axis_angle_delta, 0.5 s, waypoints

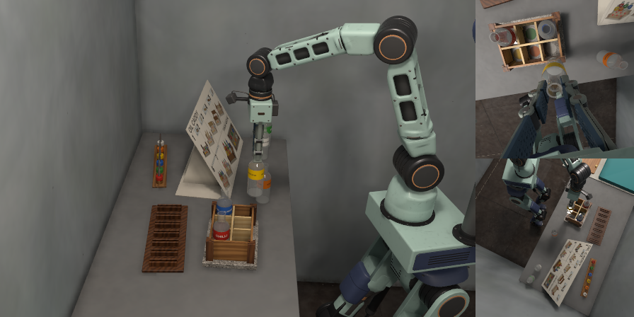R 409 -231 296, -1 -1 -100, -17 -99 1, 22. Base. Camera 805 1112 1110, -21 -83 -51, -97 22 4

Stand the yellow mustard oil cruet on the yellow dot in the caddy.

position: 6.2 10.6 -3.4; rotation: 0.04 -0.06 1.00 4.3; gripper: 0.0
